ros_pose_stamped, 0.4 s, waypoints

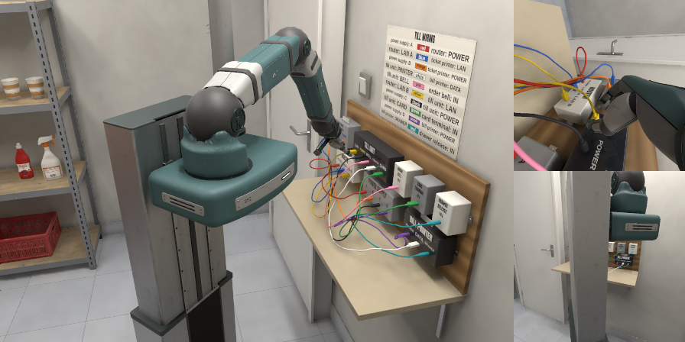R 3 741 1081, 47 53 -71, -76 65 -2, 17, tips 15 24 124, 15 70 126, 6 44 74. Base. Camera 605 -588 1664, -55 72 -41, 80 59 -3
pose: {position: {x: 0.0029, y: 0.7414, z: 1.0815}, orientation: {x: -0.392, y: 0.836, z: 0.154, w: 0.351}}
gripper: {position: 0.0175}
thumb: {thumb_x: 0.0150, thumb_y: 0.0242, thumb_z: 0.1243}
index: {index_x: 0.0154, index_y: 0.0695, index_z: 0.1258}
middle: {middle_x: 0.0058, middle_y: 0.0438, middle_z: 0.0742}
base: {forward: 0.0000, left: 0.0000, turn_left: 0.000}

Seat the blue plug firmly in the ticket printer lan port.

pose: {position: {x: -0.0130, y: 0.6086, z: 1.1575}, orientation: {x: -0.321, y: 0.909, z: 0.118, w: 0.237}}
gripper: {position: 0.0176}
thumb: {thumb_x: 0.0150, thumb_y: 0.0240, thumb_z: 0.1243}
index: {index_x: 0.0153, index_y: 0.0688, index_z: 0.1258}
middle: {middle_x: 0.0057, middle_y: 0.0440, middle_z: 0.0745}
